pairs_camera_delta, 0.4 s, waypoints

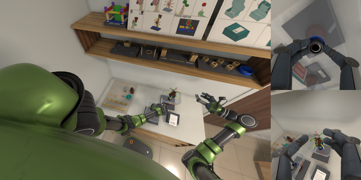R 466 41 648, -19 -58 79, 98 -7 18, 32, tips 0 -25 145, 12 24 147, -12 24 147. L 188 238 969, 0 55 84, -61 -66 44, 25, tips 0 22 144, 12 -20 146, -12 -20 146. Base. Camera 1060, 0 -55 -83

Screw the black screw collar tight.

R: position x=+0 y=+0 z=+0 rotation rx=+0.0 ry=+0.1 rz=-0.1 grip=+1 thumb thumb_x=+0 thumb_y=+0 thumb_z=+0 index index_x=+0 index_y=+0 index_z=+0 middle middle_x=+0 middle_y=+0 middle_z=+0 | L: position x=-2 y=-2 z=-1 rotation rx=-0.1 ry=+0.2 rz=+0.0 grip=-15 thumb thumb_x=+0 thumb_y=-27 thumb_z=-12 index index_x=+0 index_y=+21 index_z=-9 middle middle_x=+0 middle_y=+23 middle_z=-9 | base forward=+0 left=+0 turn_left=+0.0
